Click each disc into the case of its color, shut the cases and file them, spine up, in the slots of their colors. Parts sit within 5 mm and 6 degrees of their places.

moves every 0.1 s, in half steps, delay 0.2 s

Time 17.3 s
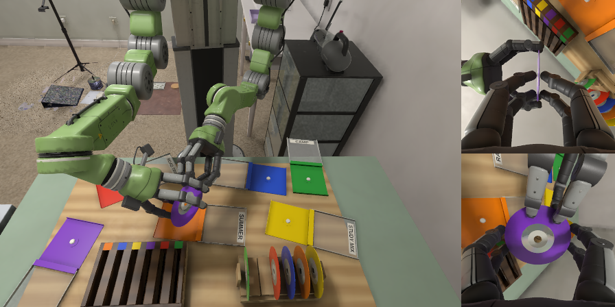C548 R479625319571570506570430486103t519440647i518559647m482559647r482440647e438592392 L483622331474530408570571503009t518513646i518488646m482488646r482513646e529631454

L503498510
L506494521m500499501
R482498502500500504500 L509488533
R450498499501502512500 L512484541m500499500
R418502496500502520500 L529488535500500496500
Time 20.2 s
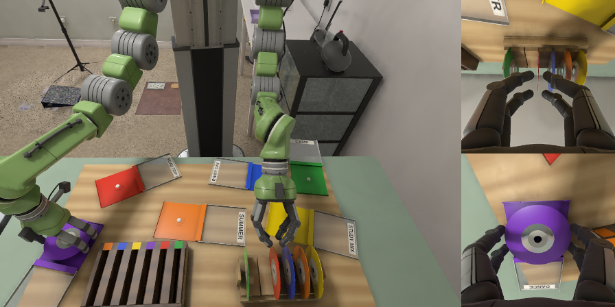C548 R401661311500600500598500482103t519440647i518559647m482559647r482440647e422600385 L531639303503570429600500504013t518515646i518486646m482485646r482514646e534617422

R502508502 L501512490500500500500
L500506496
Rr500506502
hold
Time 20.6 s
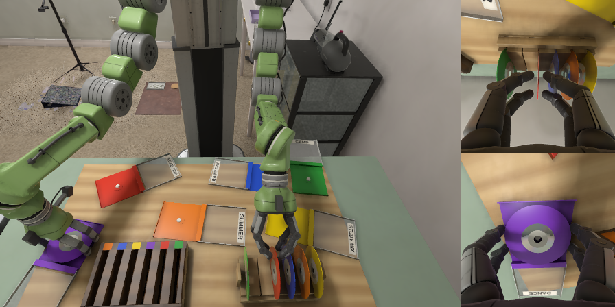C548 R401663311500600500598500482103t519440647i518559647m482559647r482440647e422600385 L531643300503571429600500504013t518515646i518486646m482485646r482514646e534615419

L502498500
Rt500501500i500498500m500498500r500503500 Lt500496500i500504500m500504500r500496500
Rt500499500i500499500m500499500r500500499
Ri500501500m500501500r500499500 Lt500496500i500504500m500505500
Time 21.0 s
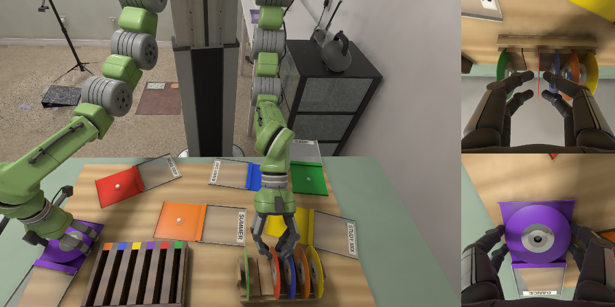C548 R401663311500600500598500482104t519440647i518559647m482559647r482440648e422600385 L531643299503571429600500504012t518514646i518486646m482485646r482514646e534615419

R502500502t500498500i500502500m500502500r500498500 Lt500496500i500504500m500505500r500496500
Rt500498500i500503500m500503500r500498500 Lt500496500i500504500m500505500
Rt500498500m500503500r500498500 Lt500496500i500504500m500505500r500496500
Lt500496500i500504500m500505500r500496500
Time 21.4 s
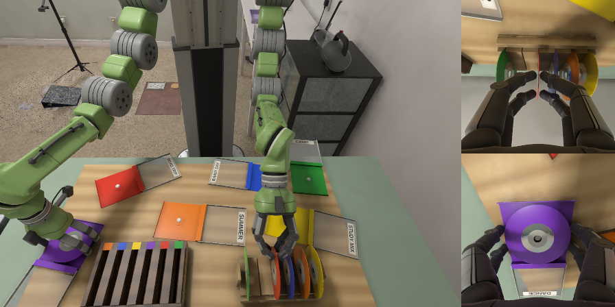C548 R401663311500600500598500482108t519437647i518561647m482561647r482438647e422600385 L531643299503571429600500504001t518508646i518491646m482491647r482509646e534615419

Rt500499500r500498500 Lt500501500i500499500m500501500r500496500
Lt500497498i500504498m500505497r500496498
Rr500501500 Lt500495498i500507497m500507496r500494497
Rr500501500 Lt500495498r500495497
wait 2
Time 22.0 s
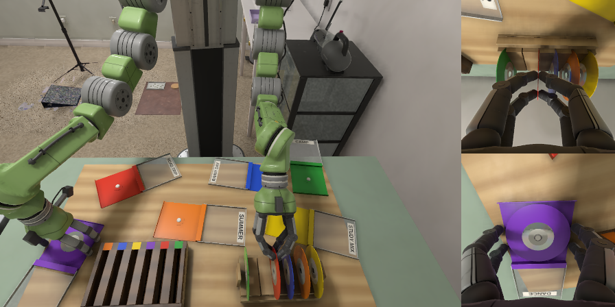C548 R401664311500600500598500482111t519436647i518562647m482563647r482437647e422600385 L531643299503571429600500504000t518506646i518493646m482494646r482507646e534615419

hold
R502492502
R502482502i500500501
R502478502t500506500i500496500m500496500r500505500 L502494502
R502484504t500511499i500490499m500490499r500510499 L502486502
R502490504t500511500m500489500r500511500 L502474502
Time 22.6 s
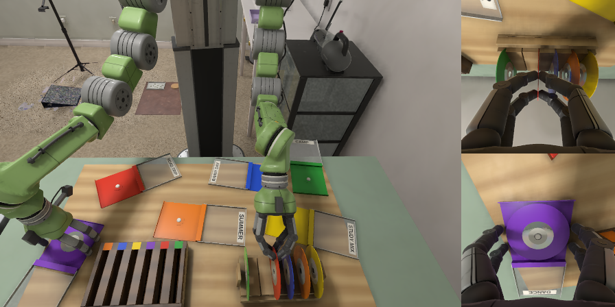C548 R401661311500600500598500482111t519436647i518562648m482563647r482437647e422600385 L531643299503571429600500504000t518506646i518493646m482494646r482507646e534615419

Rt500508499i500491499m500489500r500512500 L500462502
Rt500505500i500489500m500488500r500512500 L500458504
Rt500505500i500488500m500488500r500512500 L502458504
Rt500506500i500488500m500489500r500510500 L500454516
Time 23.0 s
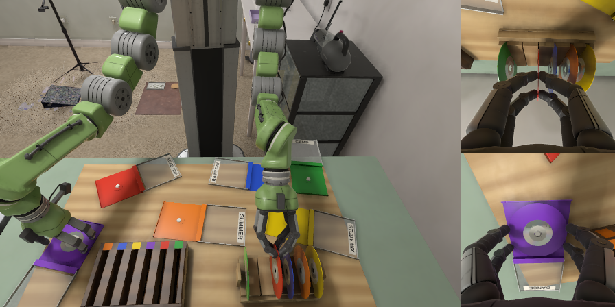C548 R401660311500600500598500482086t519449647i518551646m482550647r482451647e422599385 L531637299503570429600500504000t518506646i518493646m482494646r482507646e534614418

Rt500508500i500495500m500495500r500505500 L500448538
Rt500508500i500496500m500496500r500504500 L500458542
Rt500503500i500499500m500499500r500501500 L502478524
Rt500501500i500492499m500492499r500507499
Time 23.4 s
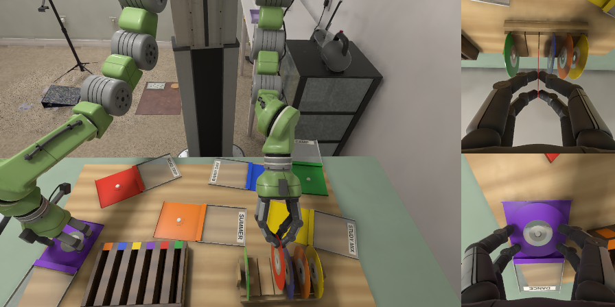C548 R401660311500600500598500482067t519457647i518539647m482539647r482461647e422599385 L531627304503570429600500504000t518506646i518493646m482494646r482507646e534613420

Rt500502500i500499500m500499500r500501500
Rt500503500i500498500m500497500r500503500
Rt500507499i500495499m500495499r500505499
Rt500502500i500501500m500502500r500498500
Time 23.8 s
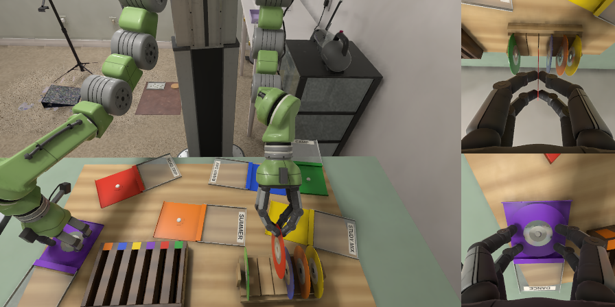C548 R401660311500600500598500482059t519460647i518535646m482535646r482465646e422599385 L531626305503571429600500504000t518506646i518493646m482494646r482507646e534613420

hold
Ri500504501
R502502502500500502500 L495484514498498504500t500493497i500511495m500510496r500490496
R500508502 L484460535491496511500t500490495i500515492m500515493r500485493
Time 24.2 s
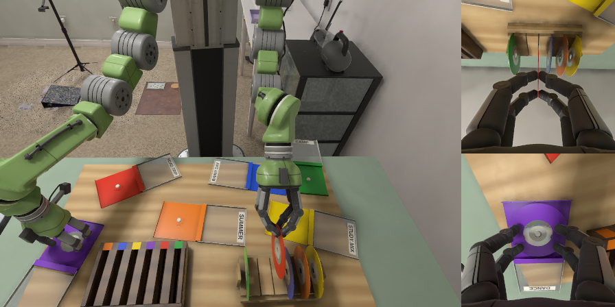C548 R401660311500600500598500482056t519463647i518535646m482536646r482464646e422599385 L531626306503571429600500504000t518506646i518493646m482494646r482507646e534613420

R500514504 L468448557484494522500t500489495i500516492
R500516504498500500500 L451454571476490534500
R501522506 L434474572471486545500
R502532504 L422500560471488551500
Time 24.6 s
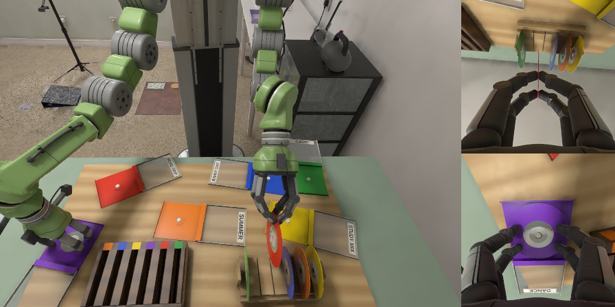C548 R400662310500600500598500482058t519463647i518537646m482536646r482463646e422600385 L526618314498564423599512507000t518506646i518494646m482494646r482506646e533618430

R502538504 L413522549474492554500
R502542504 L405536541476496556500
R501544506m500501501 L408536533481498552500
R501544506r500500501 L425528529486500541500
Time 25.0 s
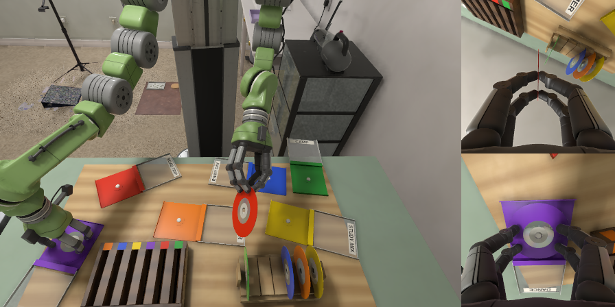C548 R400662310499600498598500482058t519463646i518537646m482537646r482463646e422599385 L509617327484544412587549509000t518506646i518494646m482494646r482506646e532627450

R501532506t500501500i500500502 L450518517489502527500
R501512506 L475510506
R501492506r500500501
R501472506i500501502m500502501r500500501
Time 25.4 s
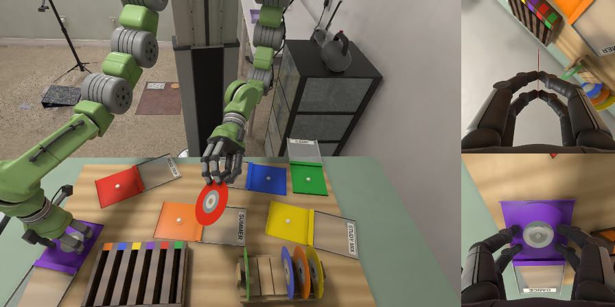C548 R400662310500600499598500482058t519463646i518537646m482536646r482463646e422599385 L496622332475530408571571504000t518506646i518494646m482494646r482506646e533631458

R503462506
R503472506i500500499m500499500
hold
Rr500500499
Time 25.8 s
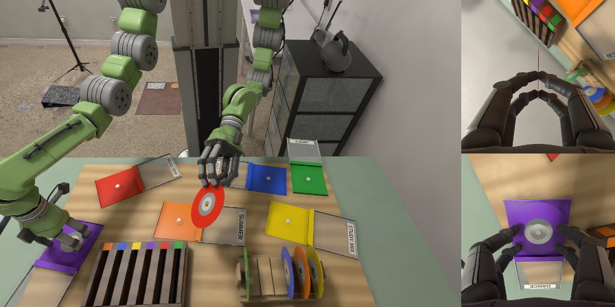C548 R400658311500600500598500482058t519463646i518538648m482538647r482463647e422599386 L495622331474530408571571503000t518506646i518494646m482494646r482506646e533631458

hold
hold
hold
R502496502
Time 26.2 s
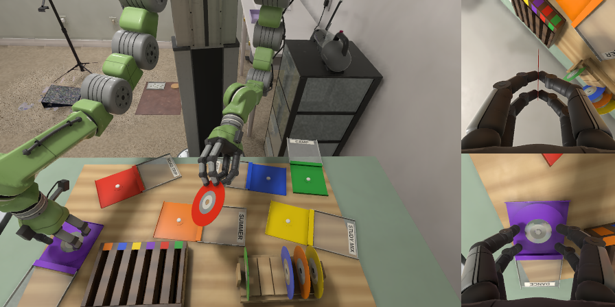C548 R400658311500600500598500482058t519463646i518537646m482537647r482463646e422599385 L495622332474530408571570503000t518506646i518494646m482494646r482506646e533631458

hold
hold
hold
R520466504501500492500t500494500i500505500m500506499r500495500
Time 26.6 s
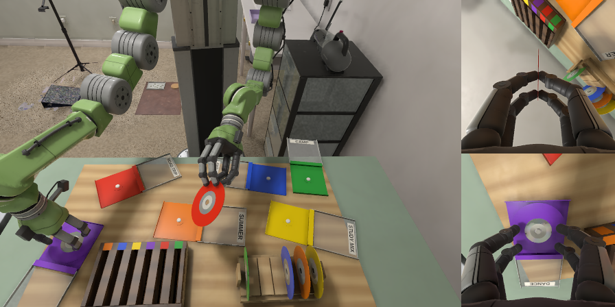C548 R400657311500600500598500482058t519463646i518537646m482537647r482463646e422598385 L495622332474530408571571503000t518506646i518494646m482494646r482506646e533631458

R542434506502498482500t500488500i500511500m500511499r500489500
R567420511500498476500t500484500i500516500m500516499r500484500
R587424515501498472500t500483500i500518500m500518500r500482500
R599428514501498470500t500483500i500518500m500518500r500482500
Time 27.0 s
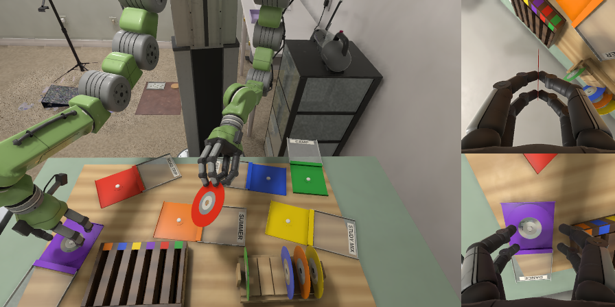C548 R409647311510599500598490483079t519452647i518547647m482547646r482453647e423594386 L495622332474530408571570503000t518506646i518494646m482494646r482506646e533631458

R605434513503498470500t500484500i500517500m500517500r500484500
R609440515503498470500
R611442515503498470500m500505500r500495500
R613446515501498470500i500501500
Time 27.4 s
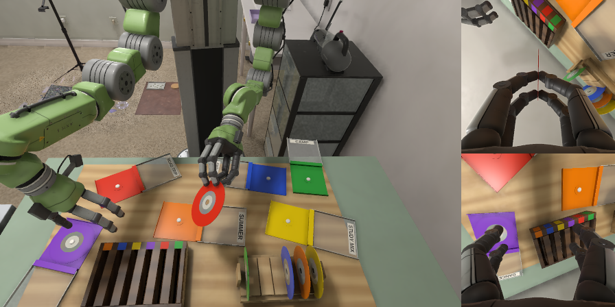C548 R428634314528596500595473484118t519433647i518567647m482566647r482434647e426589387 L495622332474530408571570503000t518506646i518494646m482494646r482506646e533631458

R615450516501498468500
R617456516501498468500
R617458516501498470500e527498507
R619466514501498470500e527508507
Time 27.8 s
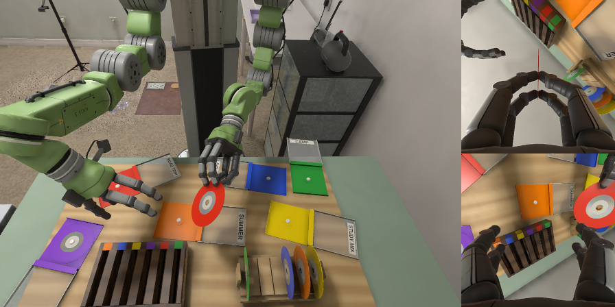C548 R455622317550587501586451485123t519430647i518570647m482569647r482431647e433583391 L495622332474530408571570503000t518506646i518494646m482494646r482506646e533631458

R615476514501498468500e528516505
R599490512501498472500e522522504 Le498502496
R571502509500498478500
R540504506
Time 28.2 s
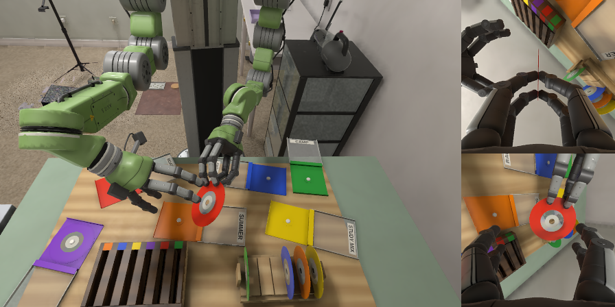C548 R479617319567575503574434485123t519430647i518570647m482569647r482431647e439586393 L495622332474530408571571503000t518506646i518494646m482494646r482506646e533631458

L500500502
R502500504500500498500
hold
R504500502
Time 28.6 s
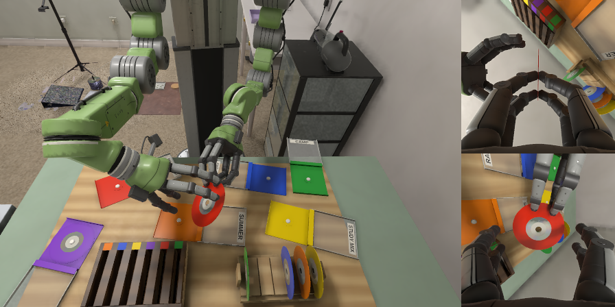C548 R484618319570571503571431486123t519430647i518570647m482569647r482431647e440588393 L495622332474530408571571503000t518506646i518494646m482494646r482506646e533631458

R518512502
R530524503502498500500
R532528505
R526522503t500504500i500498500m500497500r500502500
